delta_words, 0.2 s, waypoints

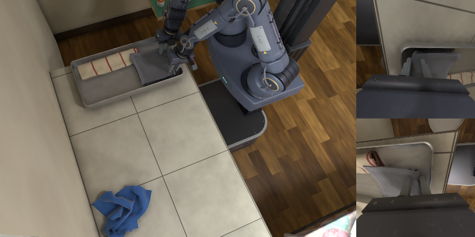R 14 1189 840, -20 97 -16, 89 25 39, 23. L 57 1186 741, -26 96 -4, -89 -26 -38, 23. Base. Camera 1230, 6 92 38, 100 -7 0

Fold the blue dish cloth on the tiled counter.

R right 3 up 55 away 6 tipaway 2 tipright 5 L right 7 up 52 near 2 tipaway 2 tipright 6
